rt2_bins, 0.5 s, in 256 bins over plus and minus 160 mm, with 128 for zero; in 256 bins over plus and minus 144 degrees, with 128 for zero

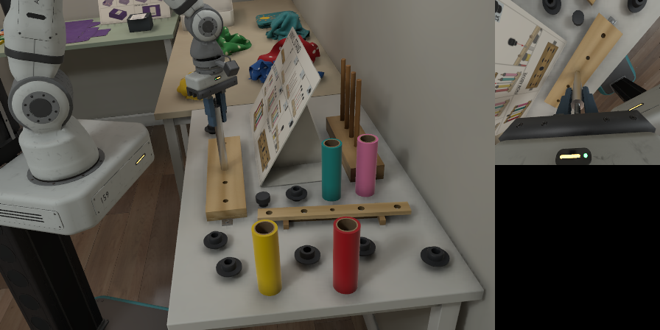R 343 206 167, 0 0 -100, -51 -86 0, 20. Camera 734 -673 623, -30 80 -53, 95 29 -9

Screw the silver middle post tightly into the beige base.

0 128 128 128 128 128 83 219
